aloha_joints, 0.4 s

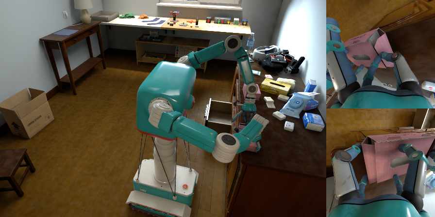R joints 82 36 -73 85 93 -66 17, 509 -34 59, 0 37 -93, 70 67 26, 99, tips 0 -56 123, 56 0 123, 0 56 124, -56 0 123. L joints 127 36 -146 100 6 22 111, 495 121 75, 8 -40 -91, -36 84 -40, 0, tips 0 6 122, 94 0 110, 0 -6 123, -59 0 124. Torso joints 317. Base. Camera 299 -1031 924, -24 78 -58, 96 29 0
[2.213, 0.636, -2.545, 1.738, 0.098, 0.377, 1.940, 0.00, 0.000, 0.006, 0.122, 0.094, 0.000, 0.110, 0.000, -0.006, 0.123, -0.059, 0.000, 0.124, 1.426, 0.631, -1.282, 1.482, 1.630, -1.150, 0.290, 0.79, 0.000, -0.056, 0.123, 0.056, 0.000, 0.123, 0.000, 0.056, 0.124, -0.056, 0.000, 0.123, 0.317, 0.000, 0.000, 0.000]

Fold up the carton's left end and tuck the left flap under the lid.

[2.032, 0.790, -2.416, 1.687, 0.203, 0.448, 2.088, 0.00, 0.000, 0.003, 0.122, 0.093, 0.000, 0.110, 0.000, -0.004, 0.122, -0.059, 0.000, 0.124, 1.424, 0.619, -1.289, 1.465, 1.635, -1.160, 0.284, 0.67, 0.000, -0.056, 0.123, 0.056, 0.000, 0.123, 0.000, 0.052, 0.123, -0.056, 0.000, 0.123, 0.318, 0.000, 0.000, 0.000]
